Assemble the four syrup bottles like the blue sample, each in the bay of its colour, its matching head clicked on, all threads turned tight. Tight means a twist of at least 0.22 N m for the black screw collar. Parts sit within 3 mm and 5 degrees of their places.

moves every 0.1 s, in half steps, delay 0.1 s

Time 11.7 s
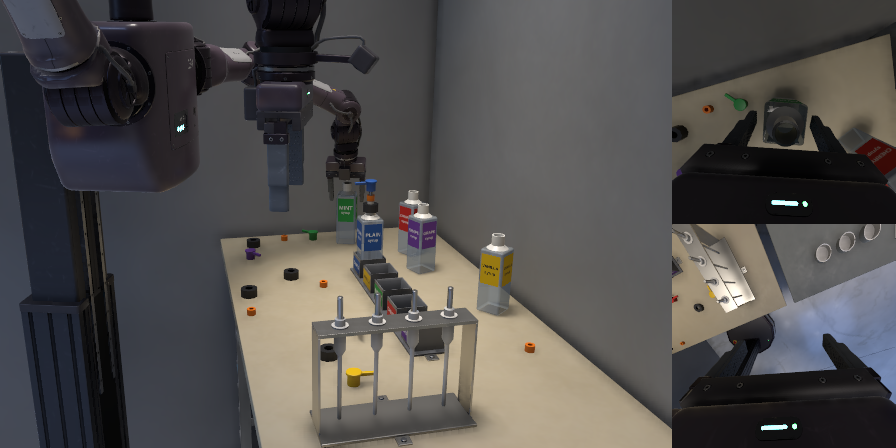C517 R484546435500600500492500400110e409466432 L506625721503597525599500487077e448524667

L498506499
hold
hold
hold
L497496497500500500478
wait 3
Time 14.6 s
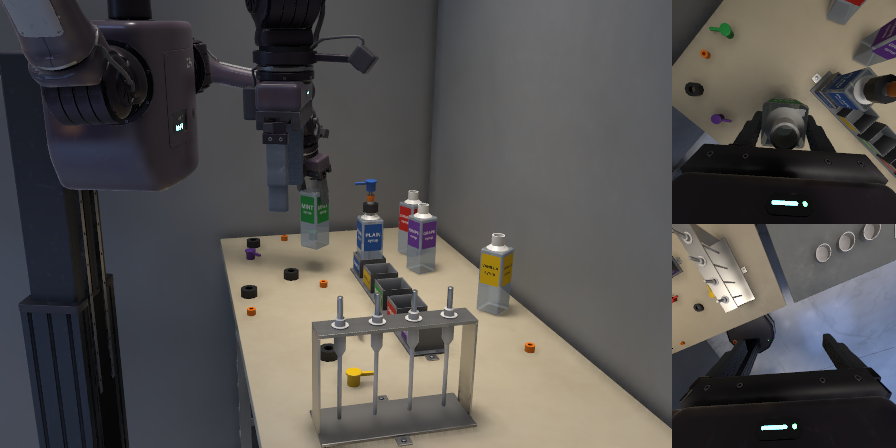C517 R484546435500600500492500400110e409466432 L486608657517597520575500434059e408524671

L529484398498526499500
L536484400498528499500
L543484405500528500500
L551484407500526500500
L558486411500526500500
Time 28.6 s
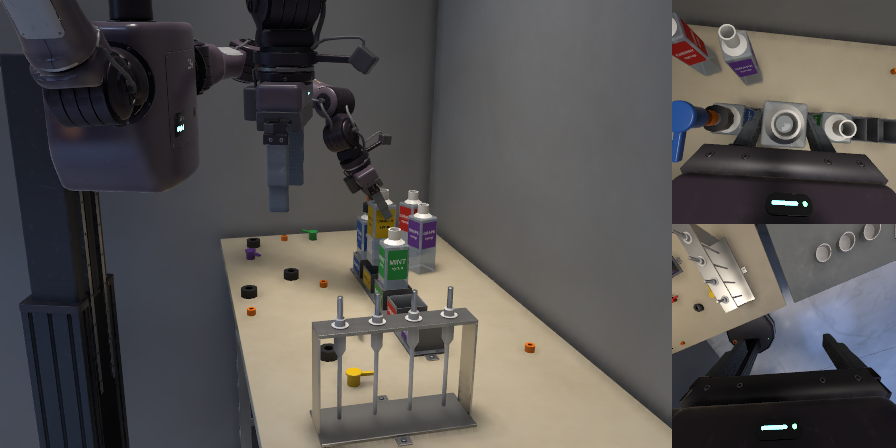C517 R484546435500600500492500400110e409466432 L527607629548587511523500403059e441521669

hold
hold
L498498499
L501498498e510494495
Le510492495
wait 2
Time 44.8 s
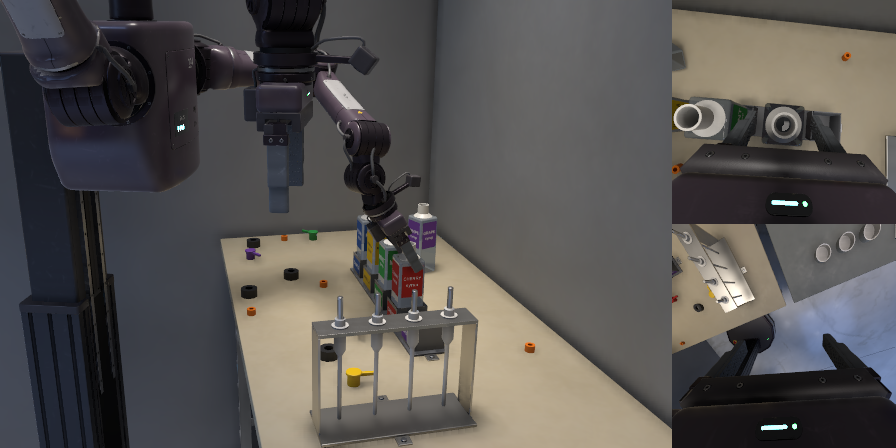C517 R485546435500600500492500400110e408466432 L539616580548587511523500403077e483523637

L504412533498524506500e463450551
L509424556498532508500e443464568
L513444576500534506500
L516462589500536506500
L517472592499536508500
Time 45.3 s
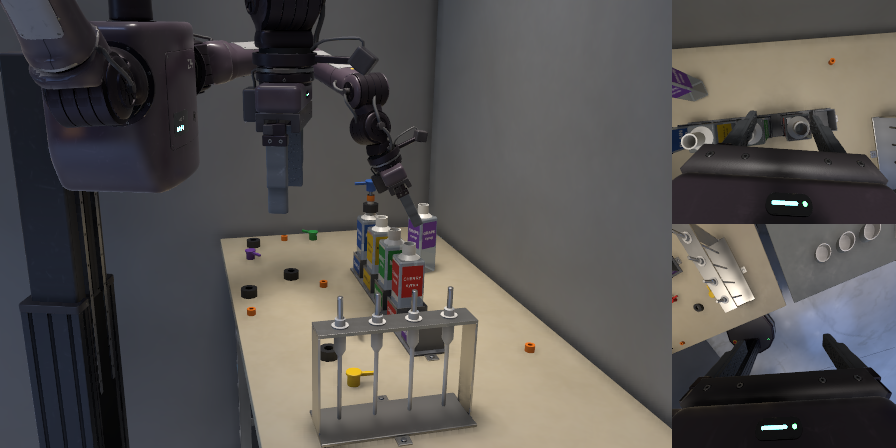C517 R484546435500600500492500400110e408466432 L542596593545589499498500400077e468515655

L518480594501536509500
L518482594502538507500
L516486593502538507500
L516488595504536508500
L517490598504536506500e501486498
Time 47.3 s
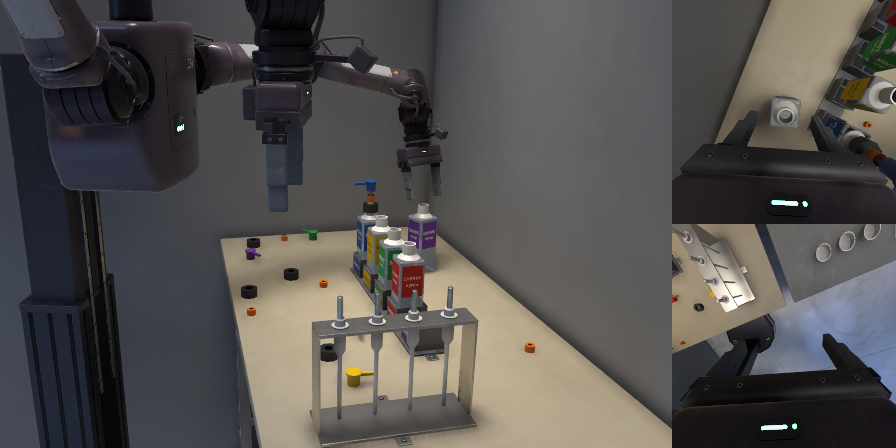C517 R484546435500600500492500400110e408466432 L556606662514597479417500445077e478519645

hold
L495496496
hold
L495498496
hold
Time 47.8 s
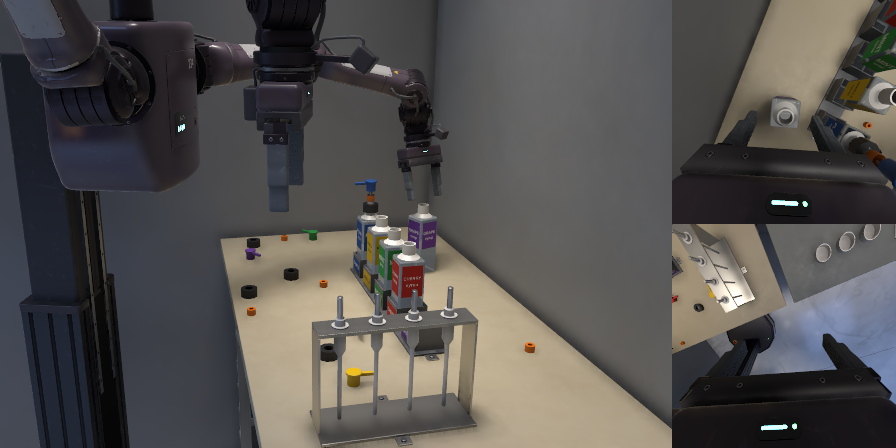C517 R484546435500600500492500400110e408466432 L555606662515597479417500445077e477519646

hold
L497500495
L496502492
L494506492500502500500
L495510496
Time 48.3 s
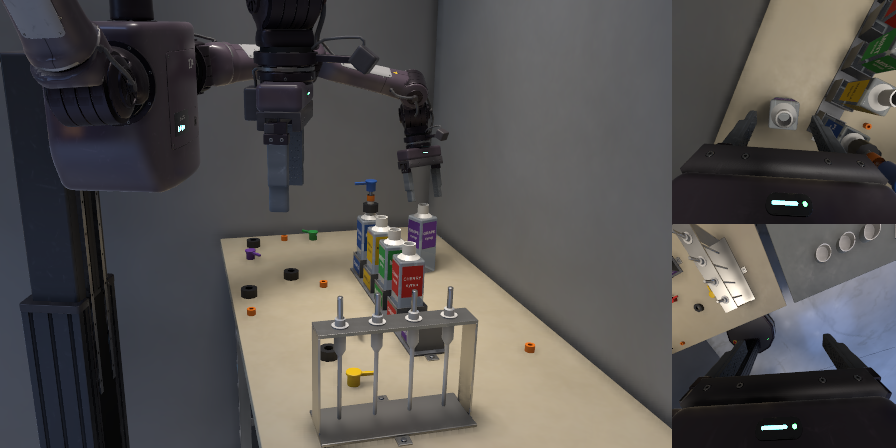C517 R484546435500600500492500400110e408466432 L555607661514597479416500445077e477519646

L495518496
L497524497
L496532499
L496540499
L496542499
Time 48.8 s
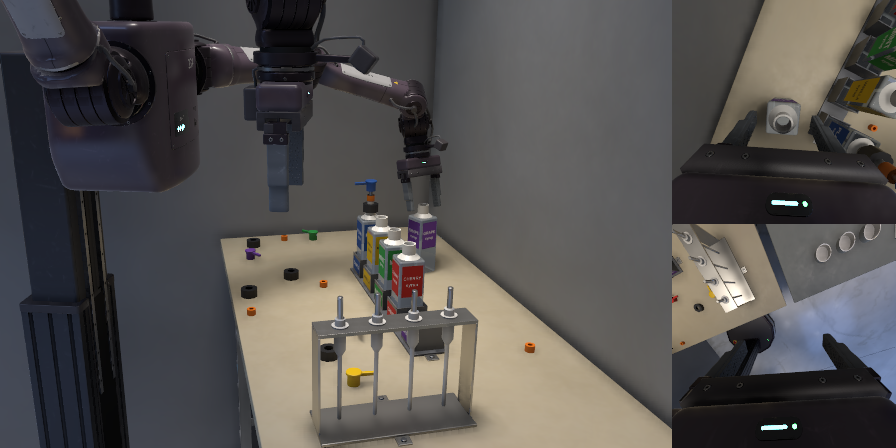C517 R484546435500600500492500400110e408466432 L555617661514597478416500446077e478524645

L496540499
L496532499
L496524499
L496518499
L497514497
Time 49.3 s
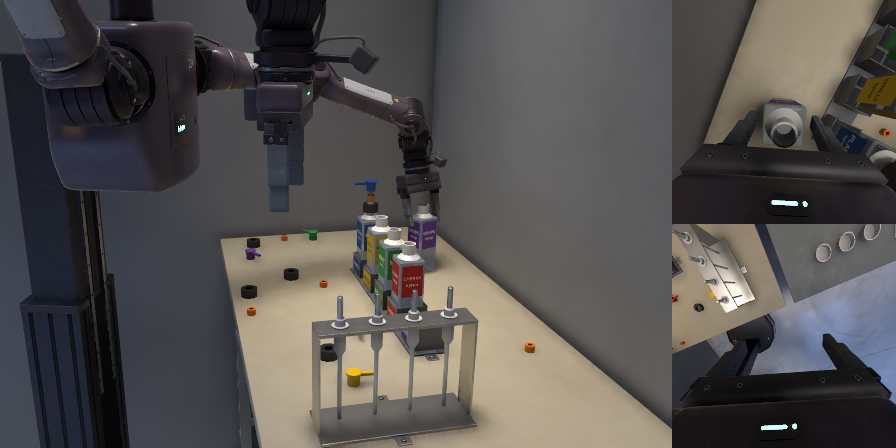C517 R484546435500600500492500400110e408466432 L555625661514597478416500446077e480530642

L496506499
hold
hold
L496498499500500500478
hold
hold
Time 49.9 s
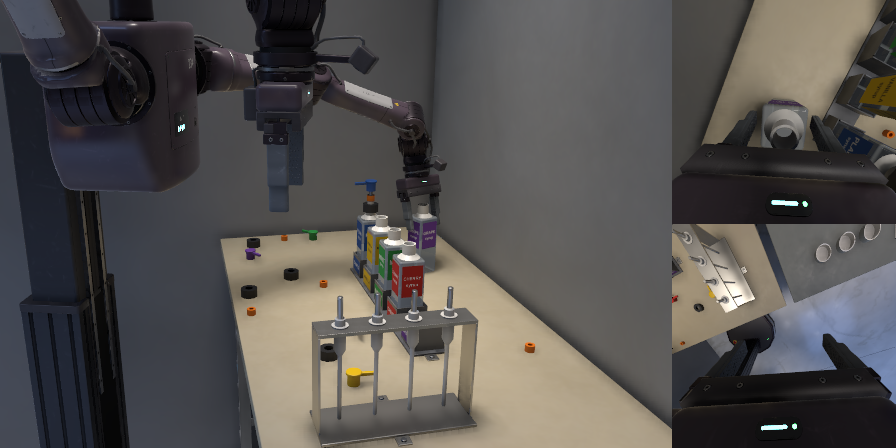C517 R484546435500600500492500400110e408466432 L555625661514597479416500446077e480531641

hold
hold
hold
L495494496
L494480498500500500494
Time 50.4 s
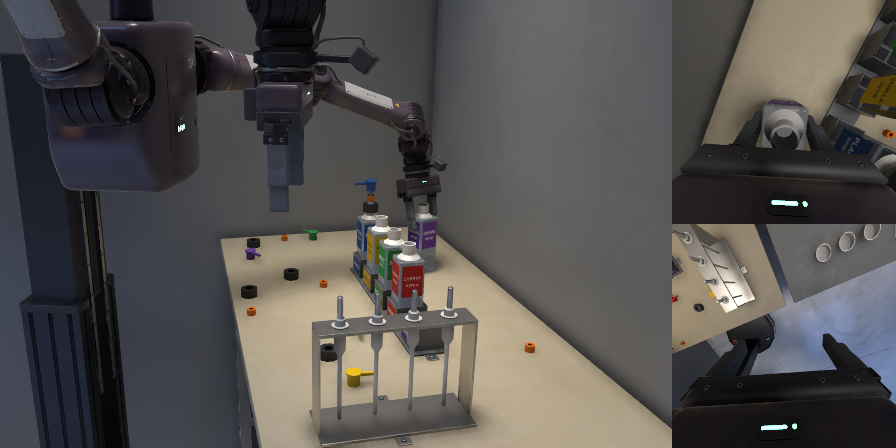C517 R484546435500600500492500400110e408466432 L555625661514597479416500446059e480530641

L496460499
L499430497500496500500
L501406492500490500500
L505394485500482500500
L512394476500478500500
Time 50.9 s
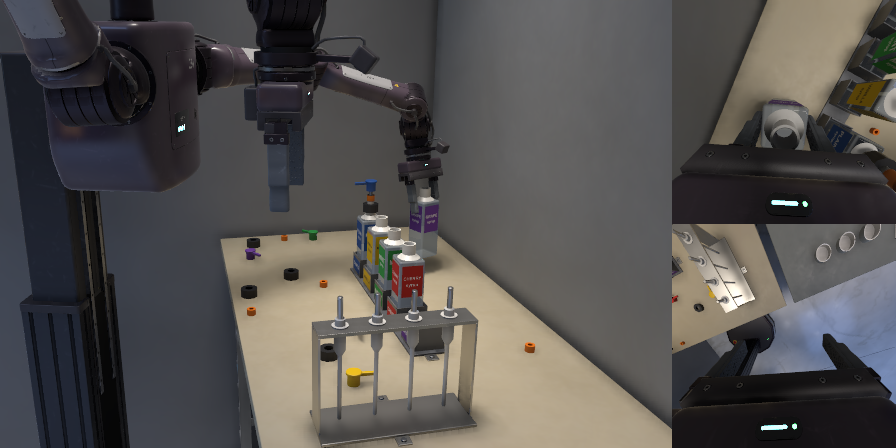C517 R484546435500600500492500400110e408466432 L557606659516597480421500439059e476518647

L519400462500476500500
L523408447500476500500
L524420432499476502500
L524430419499476502500
L519442409500476500500
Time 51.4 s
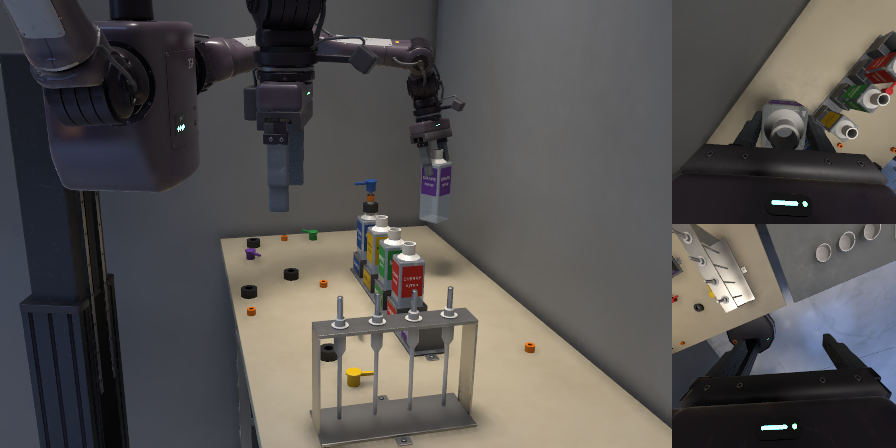C517 R485546435500600500492500400110e408466432 L563584646519597483435500424059e476508646

L514450404501476498500
L509458400500476500500e511476478
L504464396498476499500e515472473
L498472396498476499500e514480475
L494478395500476500500e519480468
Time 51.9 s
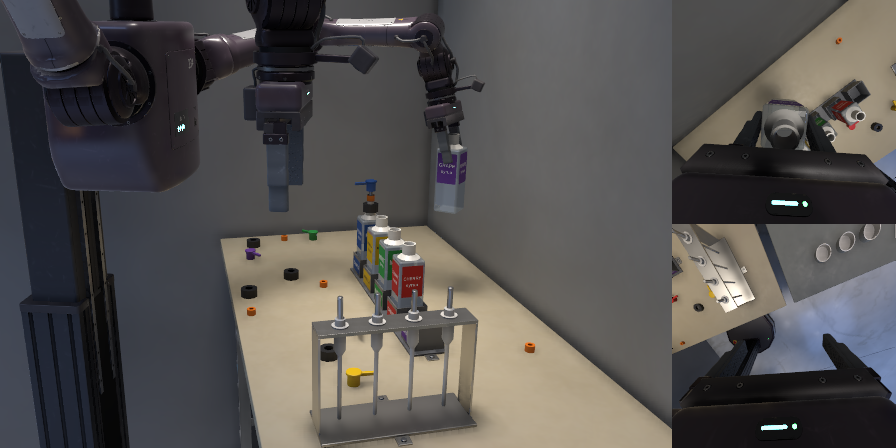C517 R484546435500600500492500400110e408466432 L566572616523597489456500410059e477502642

L490482394500476500500e523478461
L486486395498474499500e524478457
L481490397498474499500e520476456
L474494397500476500500e525482449
L470504398500476500500e523482447
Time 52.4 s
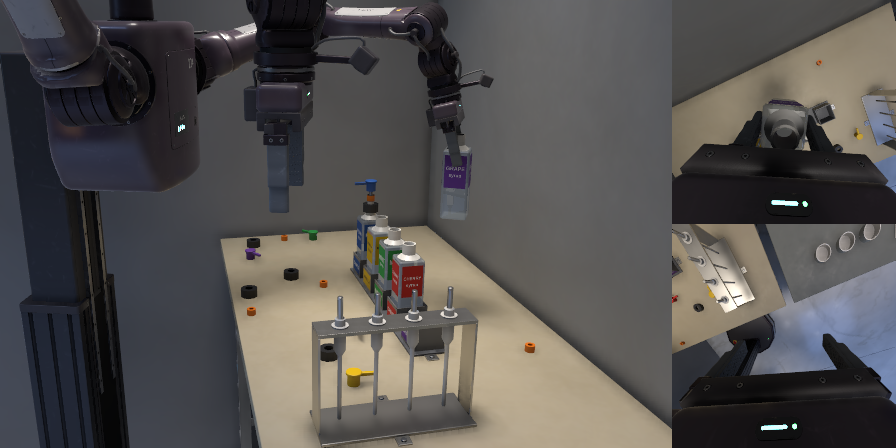C517 R484546435500600500492500400110e408466432 L562569587525597495478500402059e482496632

L465512400500476500500e524488445
L459522407500474500500e522492444
L455534412498474499500e520494445
L454552426498476499500
L454568441499476502500
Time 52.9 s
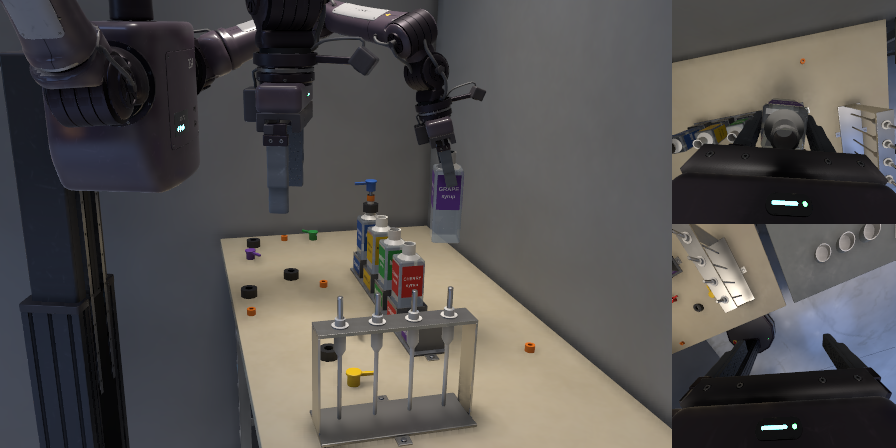C517 R484546434500600500492500400110e408466432 L552575564526597500500500400059e487494618

L461586458499476502500
L471596474498476499500
L478596489498480499500
L486584498500486500500
L492560499
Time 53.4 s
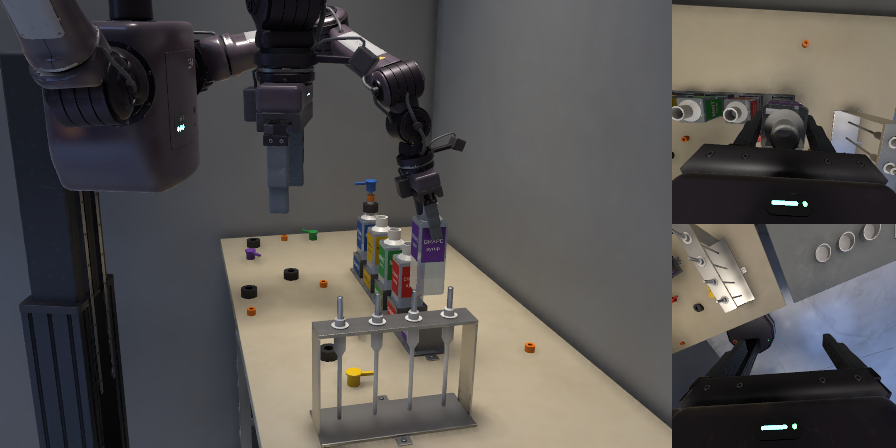C517 R485546435500600500492500400110e408466432 L544602555525597506522500402059e493507611

L496536501500498500500
L497516501
hold
hold
hold
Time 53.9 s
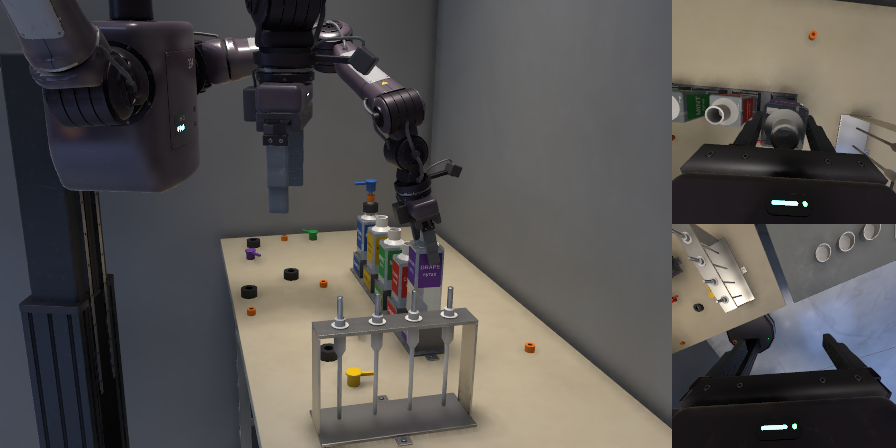C517 R484546435500600500492500400110e408466432 L544608555524597506522500403059e494510610

L497498503
hold
hold
hold
hold
hold
hold
L498498506
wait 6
L499500504501496498500
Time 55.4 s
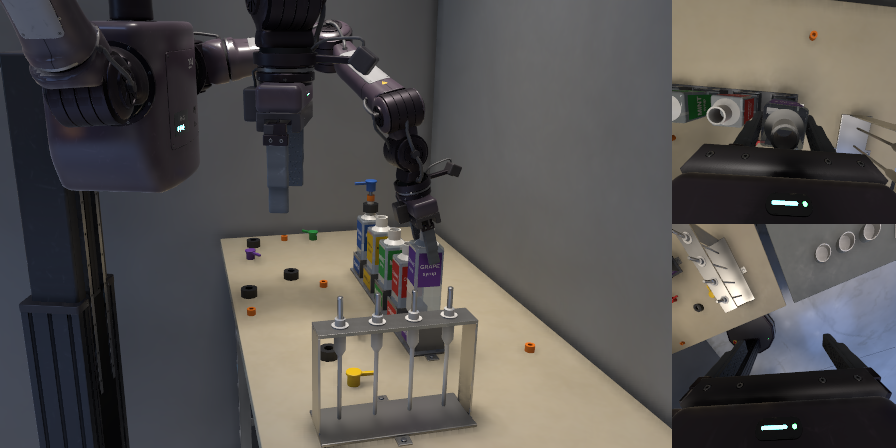C517 R484546434500600500492500400110e408466432 L544608555524597506522500403059e494510610

L499502504500492500500
L499506504
L499510504500496500500
L499518504
L497528501
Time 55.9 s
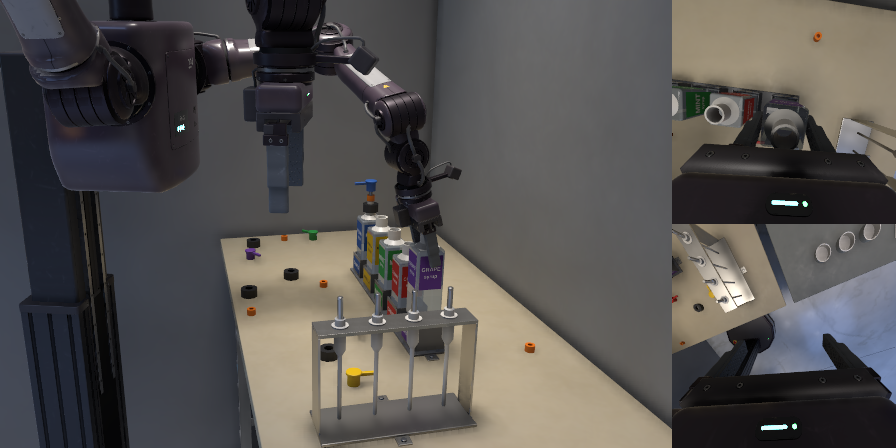C517 R484546435500600500492500400110e408466432 L544611556524597507527501404059e494512609

L497536501
L497542503
L499540504
L497532503
L497524501
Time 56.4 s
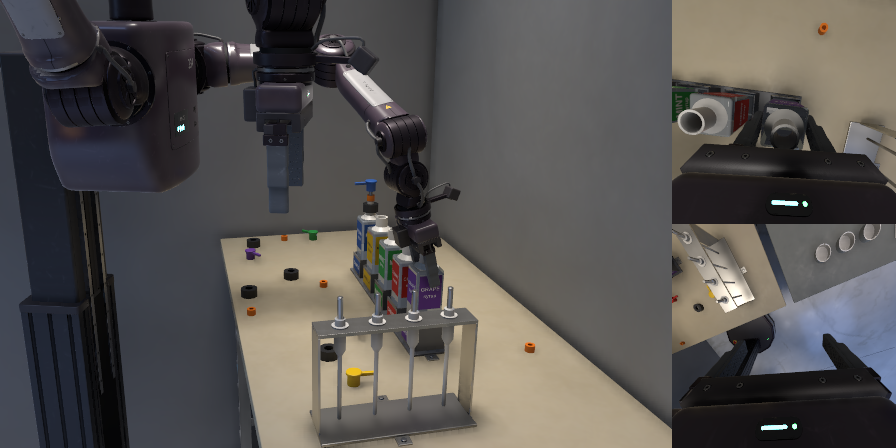C517 R485546434500600500492500400110e408466432 L544621556524597507527500404059e495518607

L497516501
L497506503
L497502503
hold
hold
L497498501500498500518
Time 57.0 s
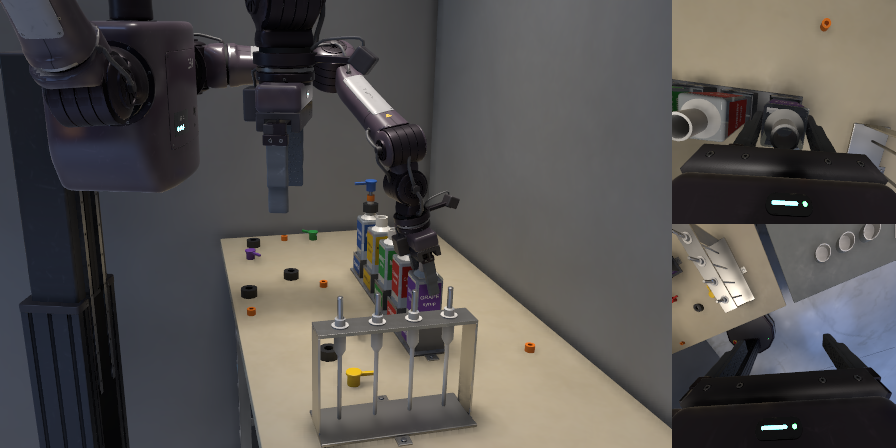C517 R484546435500600500492500400110e408466432 L544624556524597507527500404059e495520607

hold
L499498502500500500500
hold
hold
hold
hold
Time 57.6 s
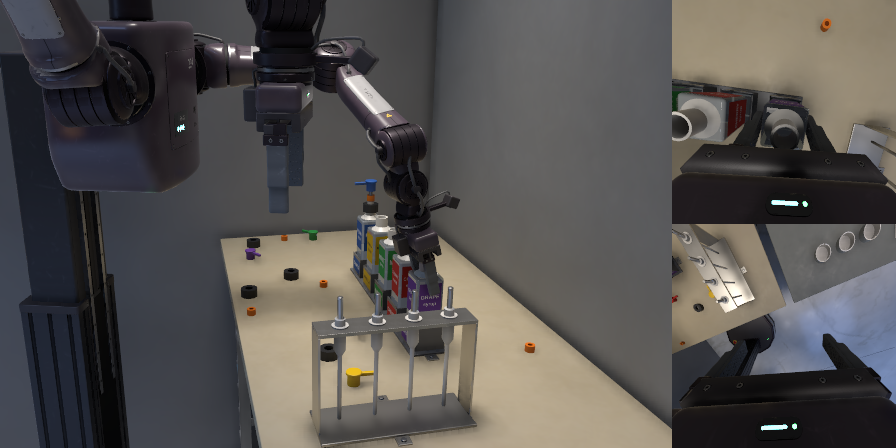C517 R484546435500600500492500400110e408466432 L544624556524597508527501404059e495520607

hold
hold
hold
L497492503
L497478503
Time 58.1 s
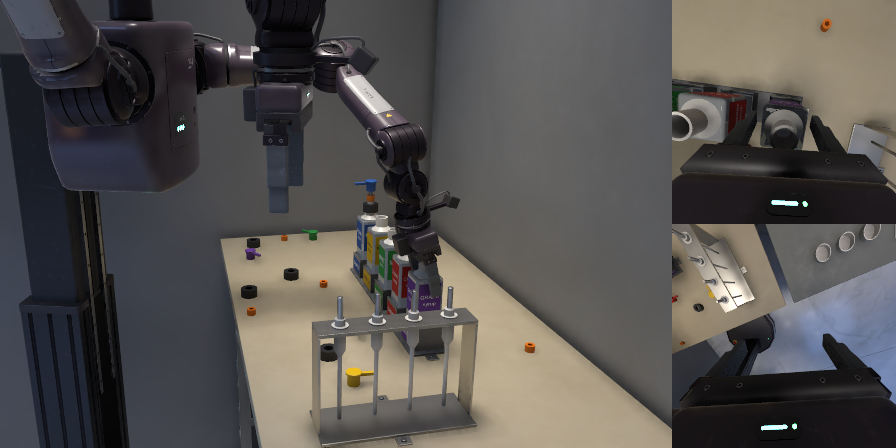C517 R484546434500600500492500400110e408466432 L544622556524597508527501404077e495519607

L497456501
L497432501499498502500
L490416493496488505500
L480412479493470515500e499456477
L465424457491456522500e499446451
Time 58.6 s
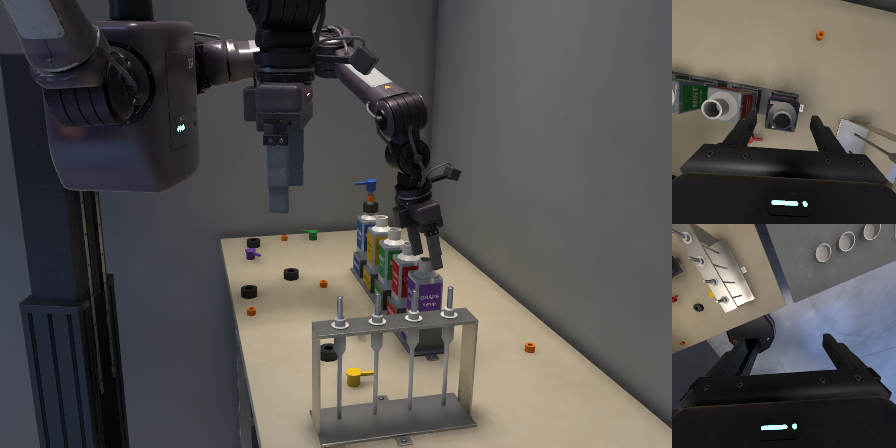C517 R484546435500600500492500400110e408466432 L542605554518598507538500407077e494510608

L454440433488450524500e499456439
L446458420486448523500e498476447
L443472415483448520500e498484455
L443480415481448519500e500496468
L442484412478448516500e504514482
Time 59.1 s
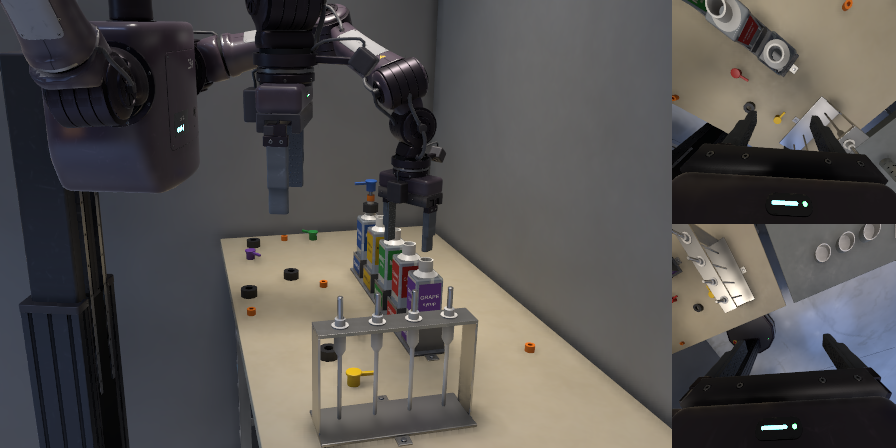C517 R484546434500600500492500400110e408466432 L528594531497600496577500436077e493502596

L445486411477448514500
L445488409475448513500
L448488408474448510500
L448490408475450507500
L450492408473448504500
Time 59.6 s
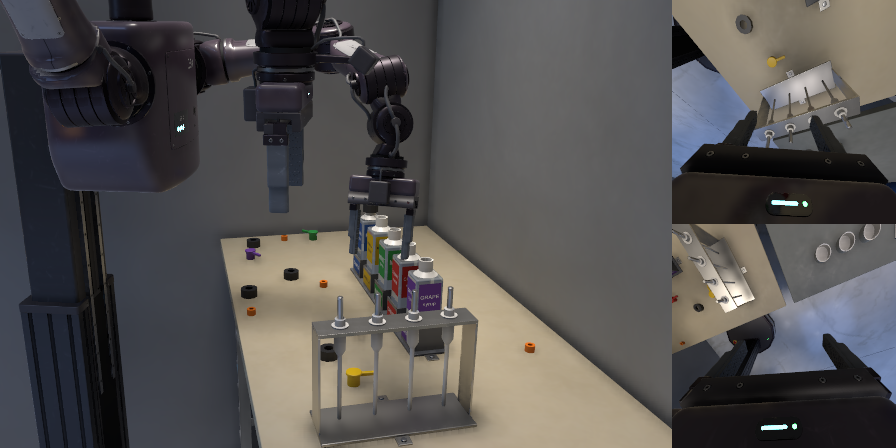C517 R484546435500600500492500400110e408466432 L512591503495595468599500485077e495512596

L450492408472448502500
L454494416473452500500
L459498424477460499500
L468504442484472499500
L479508466492486498500
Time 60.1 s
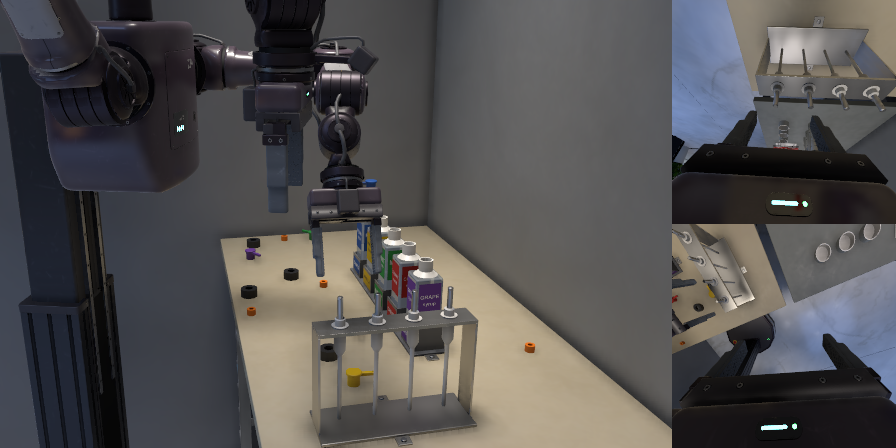C517 R484546434500600500492500400110e408466432 L502590484510587452598501521077e495523591

L490510486
hold
hold
hold
L497498503
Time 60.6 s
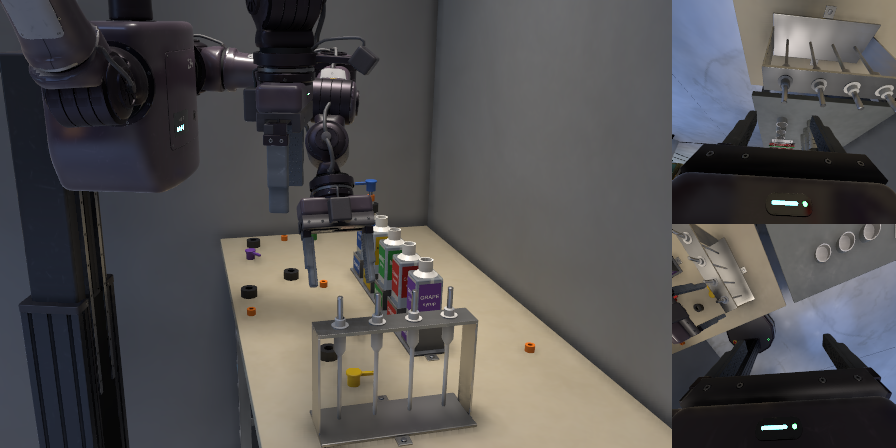C517 R484546435500600500492500400110e408466432 L501592482511587451597500522077e495524590

L497502503500500500460
L496510505500498500460
L496518507500500500460
L496522505
L497526503500500500460
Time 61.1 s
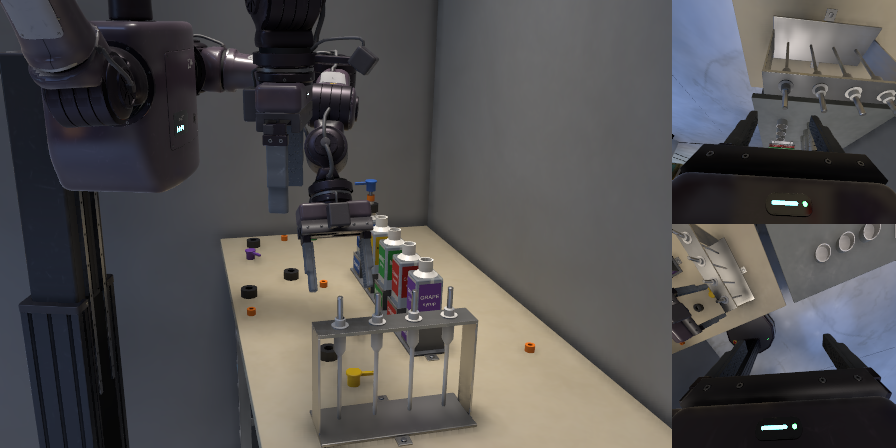C517 R484546435500600500492500400110e408466432 L501596482511587451597500522053e495526590

L497528503500500500466
L497528501
L499524502
L499520504
L499516504
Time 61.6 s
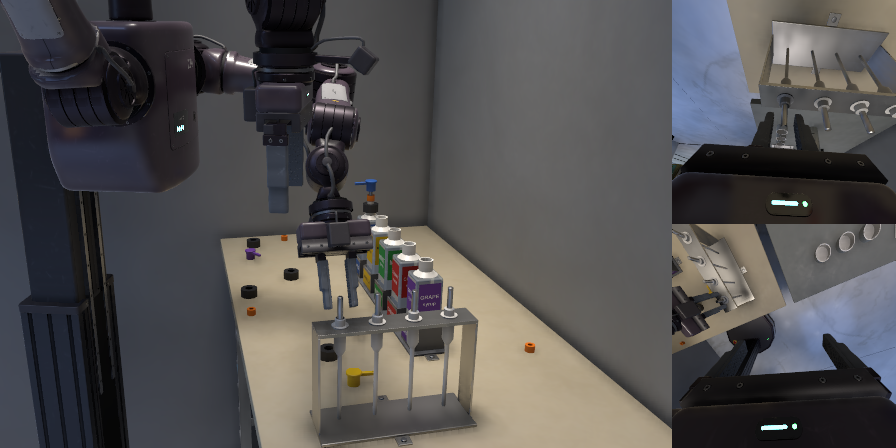C517 R484546434500600500492500400110e408466432 L501604482511587451598500522026e495530590

L497510501
hold
hold
hold
L499498504500498500474
hold
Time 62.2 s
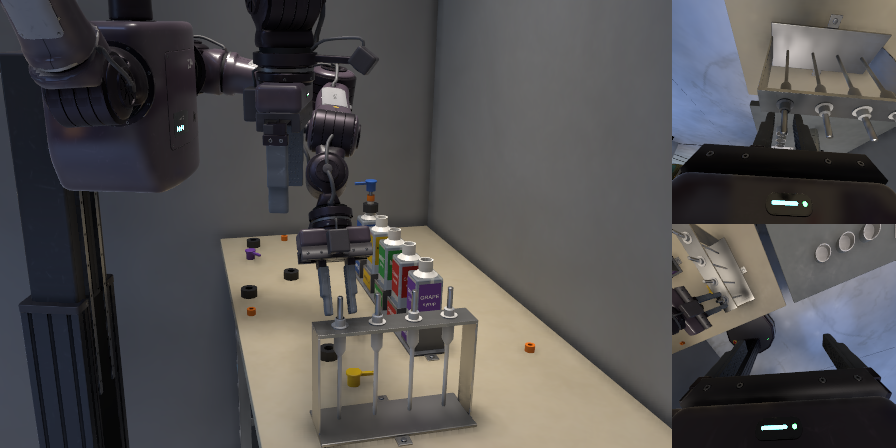C517 R484546434500600500492500400110e408466432 L501605482511587452597500523026e494531590

hold
hold
hold
hold
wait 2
L497490501
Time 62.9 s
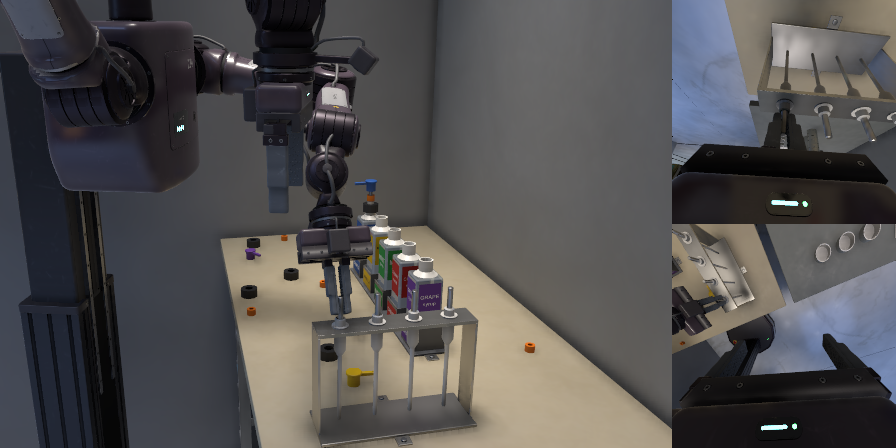C517 R484546434500600500492500400110e408466432 L501604482511587452597500523008e495531590

L497474501
L497452501
L497430503e504464501
L499416504e504454501
Re506500500 L497410503e503452499
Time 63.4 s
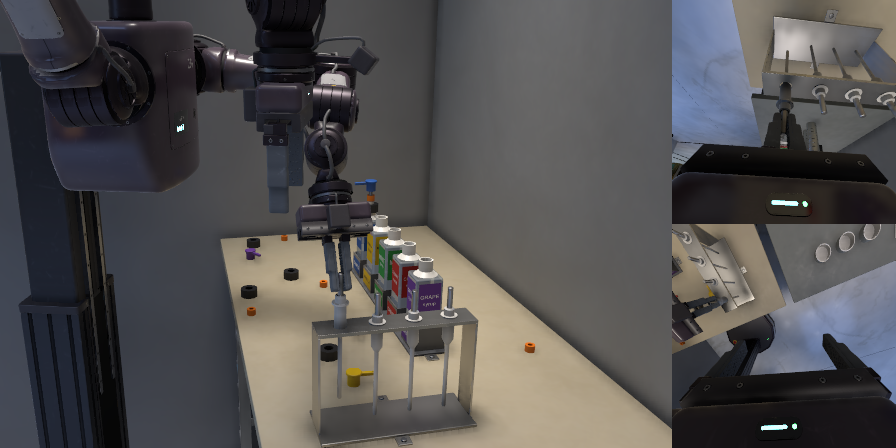C517 R484546435500600500492500400110e408466432 L501588482511587451597500523008e495523590

L497412501e499452496
L497412501
L497412501
L497412501
L499410508e494452500
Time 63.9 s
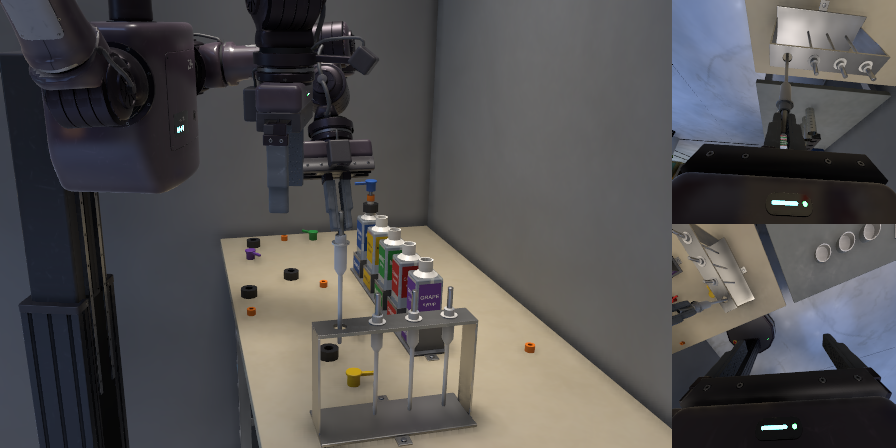C517 R484546434500600500492500400110e408466432 L501566482511587452597500523008e495511589

L501408517e489432515
L504416539e487434534
L508434568e486446563
L513452590e486466584
L515468604e486490594
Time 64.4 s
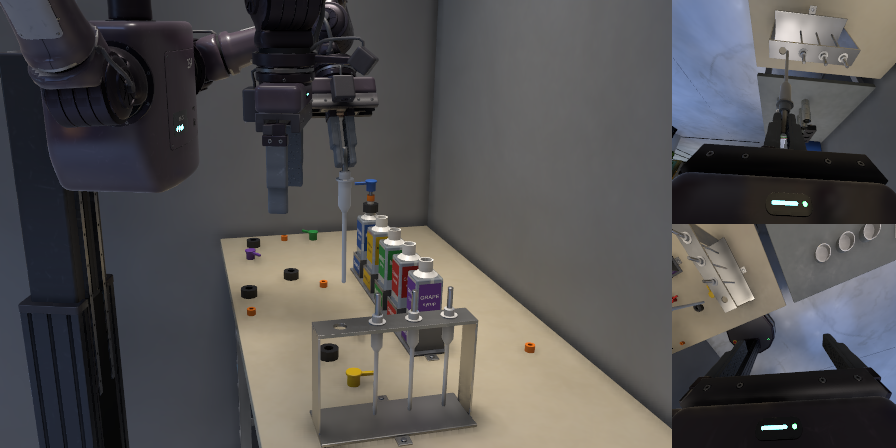C517 R484546434500600500492500400110e408466432 L503546496512587451597500523008e491496603

L516478606e483500593
L517484604500502500500e472492594
L515488604e464492591
L513490605e461502588
L513490605
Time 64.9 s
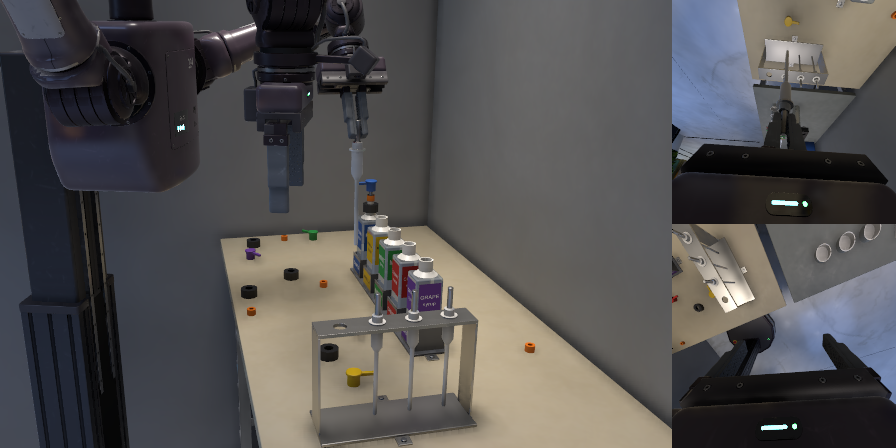C517 R484546434500600500492500400110e408466432 L508542524511586451597500522008e483495630

L516494608
L518496609e450510572
L516496608e443504568
L514496605e443506559
L514498605e444506551
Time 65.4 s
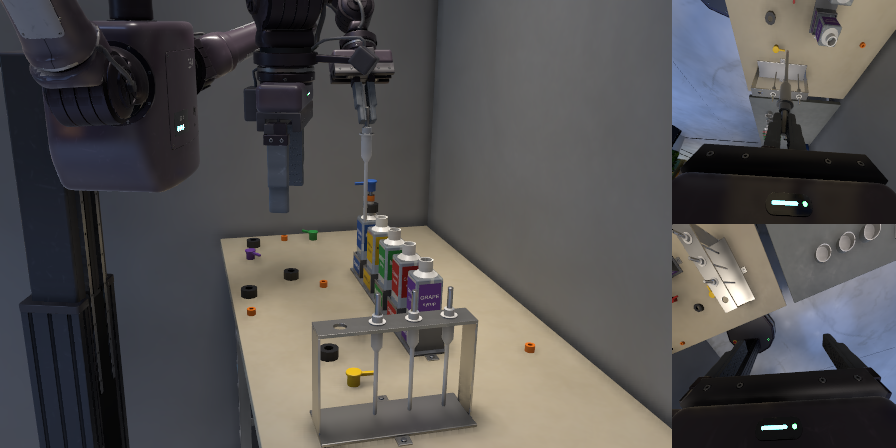C517 R484546435500600500492500400110e409466432 L514541556511586451598500522008e468498650

L514500605e443506547
L514500605e449504536
L516500606e448496530
L516502606e450492524
L515504604e456492519
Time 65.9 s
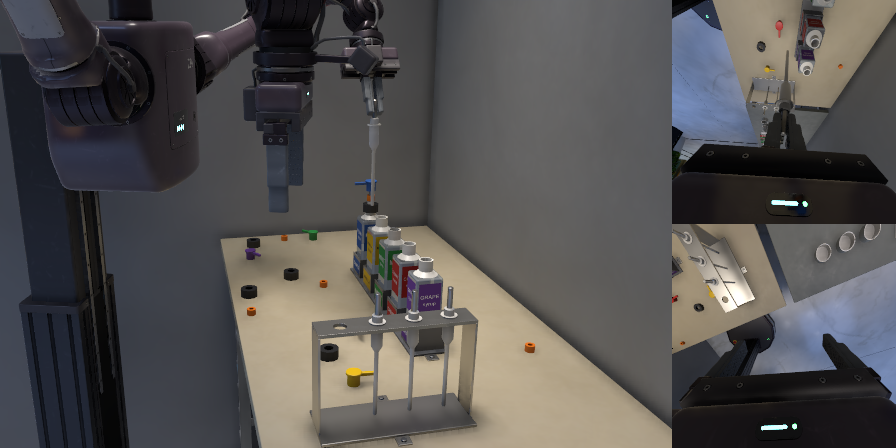C517 R484546435500600500492500400110e409466432 L519541586511586451597500522008e453499661

L515506604e466496514
L515508604e474498510
L515512604e483502507
L515518604e490504505
L516528600e495502503
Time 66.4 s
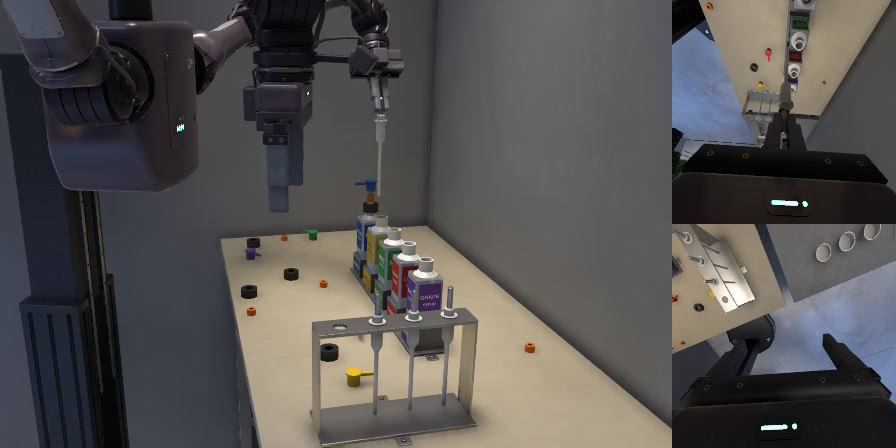C517 R484546435500600500492500400110e409466432 L523544611511586450598500522008e445500665

L514542586e497502501
L508556566
L504554539
L501542515
L497524501
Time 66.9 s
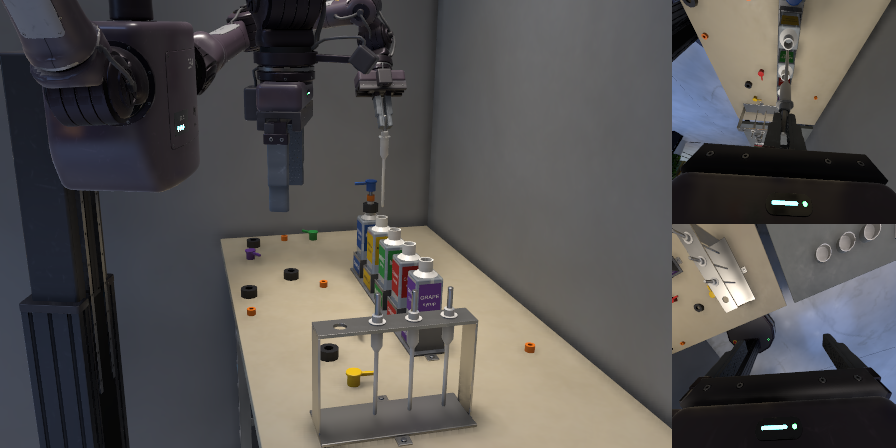C517 R485546435500600500492500400110e409466432 L527558627511586451597501522008e444503666

L496508499
hold
hold
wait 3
L497498497
L497498495
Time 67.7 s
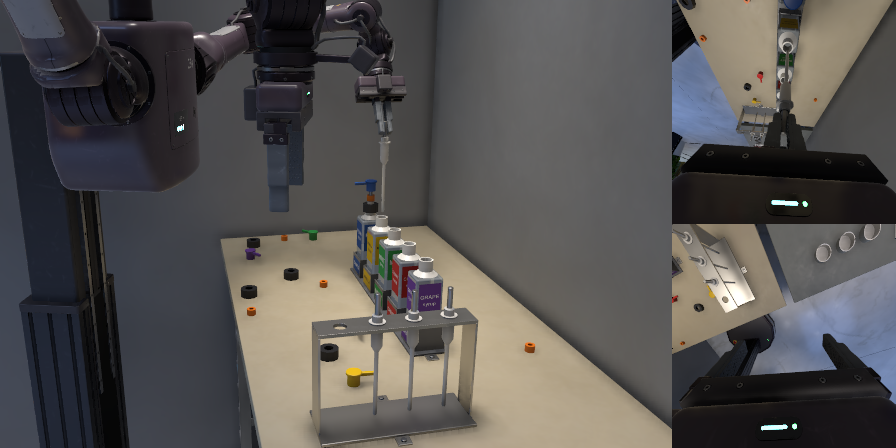C517 R484546435500600500492500400110e409466432 L526559626511587451597500522008e444504666

hold
hold
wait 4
L496504501
L494512500503500499500
L494520500
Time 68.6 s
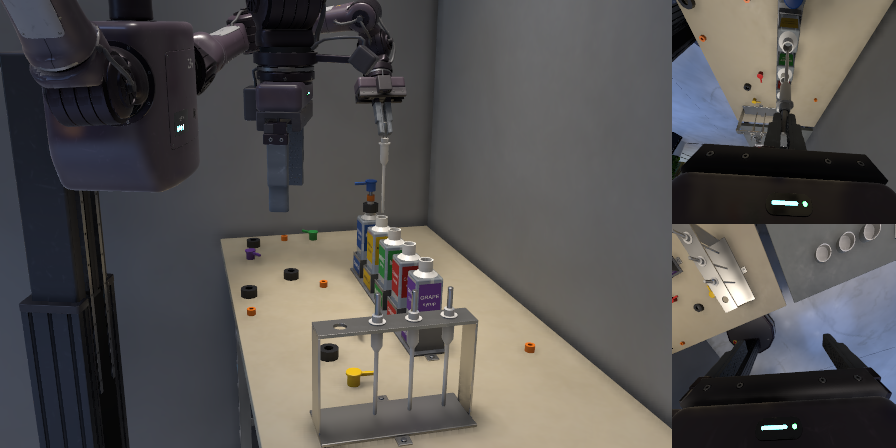C517 R484546435500600500492500400110e409466432 L526561626511587452597500522008e444504666

L496528499502500501500
L498544499
L498560499
L496578499
L498590499e508534502
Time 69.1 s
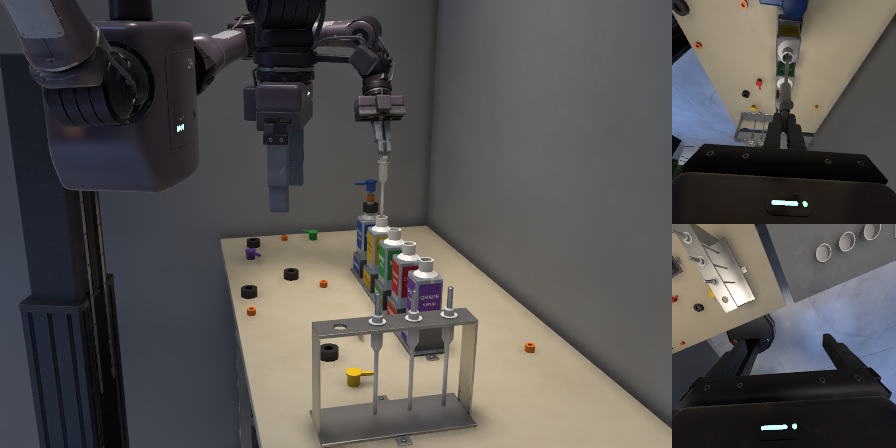C517 R484546435500600500492500400110e409466432 L526575626511587452598500522008e444509667

L497592501e507538504
L496588501
L496574499
L498556499
L498542499
